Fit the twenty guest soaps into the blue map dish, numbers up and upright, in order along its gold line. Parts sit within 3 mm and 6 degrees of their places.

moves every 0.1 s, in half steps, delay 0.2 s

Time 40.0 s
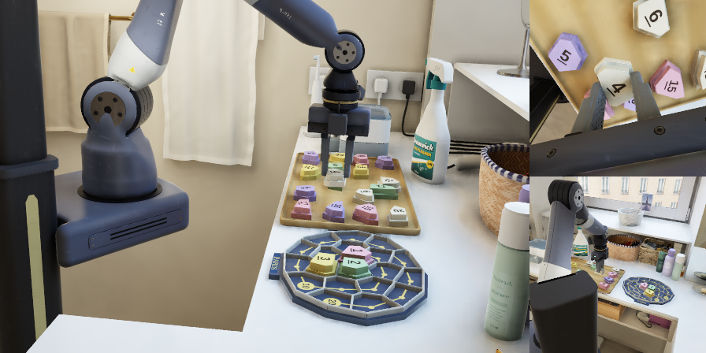C517 R538587531500600500598500478031e472477539

R486496403498512500500
R486498405498510500500
R488502405498510500500
R486506405498512500500
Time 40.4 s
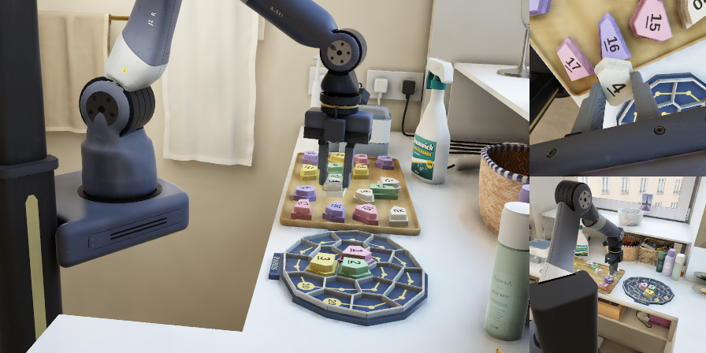C517 R535586507500600501595500469031e472477532

R487508407498512500500
R487510407500512500500
R487514411500512500500
R488518421498510500500
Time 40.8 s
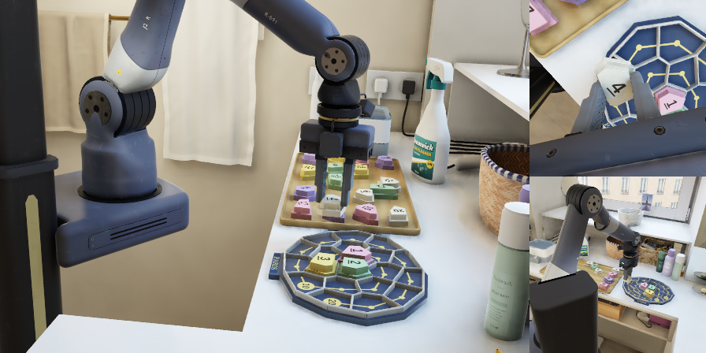C517 R532588487500600501592500461031e473480523

R491516443498508500500
R496512464500508500500
R498508482
hold
